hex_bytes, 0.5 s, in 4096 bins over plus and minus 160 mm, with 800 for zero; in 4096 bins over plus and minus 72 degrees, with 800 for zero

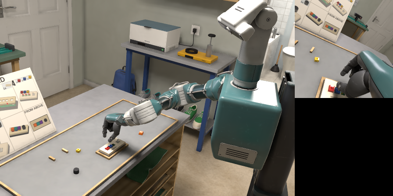R -102 683 1032, -29 96 4, -70 -24 67, 7, tips 14 31 124, 15 62 127, 6 44 72, -10 40 63, -21 39 58. Base. Camera 762, 4 43 90, 100 -8 0

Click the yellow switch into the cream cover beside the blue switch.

A0997288977E8B6B3FBAE7FE7B780180683A7FB80180080C8017FF81D7FF7FF80C800800800
